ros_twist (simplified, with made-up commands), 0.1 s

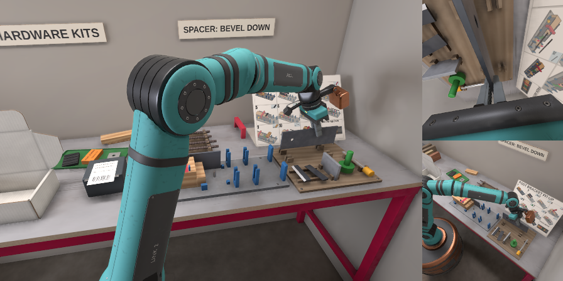R 881 -52 100, 32 -22 -92, 58 82 0, 6. Camera 40 -315 510, 62 62 -49, 70 -72 -2

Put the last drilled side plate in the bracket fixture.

twist: {linear: {x: 0.000, y: 0.000, z: 0.000}, angular: {x: 0.00, y: 0.00, z: 0.00}}
gripper: {position: 0.000}
